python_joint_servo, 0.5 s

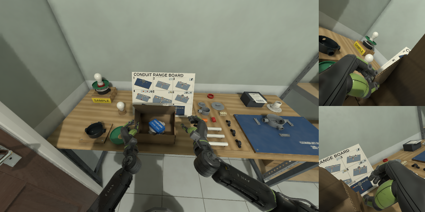R joints 21 38 -54 128 -33 -72 133, 487 -115 990, 75 51 -43, 64 -73 25, 35, tips 15 22 124, 21 72 125, 4 72 125, -12 72 121, -28 74 109. L joints -3 10 -27 108 -68 -48 150, 518 155 930, 93 -33 -17, -35 -93 -13, 0, tips 18 -37 124, 28 -52 125, 6 -49 123, -10 -43 56, -22 -41 51. Torso joints 456. Base. Camera 104 3 1432, 75 3 -67, 5 -100 0
right.servo_j([0.364, 0.663, -0.948, 2.239, -0.570, -1.257, 2.318])
right.gripper.move(0.035)
right.move_thumb(0.015, 0.022, 0.124)
right.move_index(0.021, 0.072, 0.125)
right.move_middle(0.004, 0.072, 0.125)
right.move_ring(-0.012, 0.072, 0.121)
right.move_little(-0.028, 0.074, 0.109)
left.servo_j([-0.051, 0.169, -0.467, 1.886, -1.188, -0.837, 2.621])
left.gripper.move(0.000)
left.move_thumb(0.018, -0.037, 0.124)
left.move_index(0.028, -0.052, 0.125)
left.move_middle(0.006, -0.049, 0.123)
left.move_ring(-0.010, -0.043, 0.056)
left.move_little(-0.022, -0.041, 0.051)
torso.move(0.456)
base.move(0.000, 0.000, 0.000)

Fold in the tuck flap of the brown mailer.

right.servo_j([0.761, 0.747, -0.907, 2.229, 0.115, -1.295, 1.879])
right.gripper.move(0.050)
right.move_thumb(0.015, 0.014, 0.124)
right.move_index(0.021, 0.080, 0.125)
right.move_middle(0.004, 0.080, 0.125)
right.move_ring(-0.012, 0.080, 0.121)
right.move_little(-0.028, 0.081, 0.109)
left.servo_j([-0.049, 0.171, -0.469, 1.873, -1.193, -0.833, 2.626])
left.move_thumb(0.015, -0.067, 0.110)
left.move_index(0.019, -0.035, 0.117)
left.move_middle(0.006, -0.046, 0.122)
left.move_ring(-0.011, -0.042, 0.056)
left.move_little(-0.021, -0.041, 0.051)
torso.move(0.455)
